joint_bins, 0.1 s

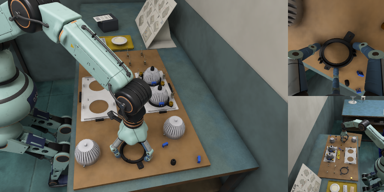R joints 43 49 63 8 60 -59, 447 -435 27, 0 0 -100, 98 21 0, 95, tips 0 -53 146, 49 28 146, -49 28 146. Torso joints 206. Base. Camera 378 -807 637, 19 70 -69, 98 -22 4

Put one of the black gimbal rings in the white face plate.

128 128 128 128 128 128 167 128 125 128 129 129 128 126 129 128 128 128 128 128
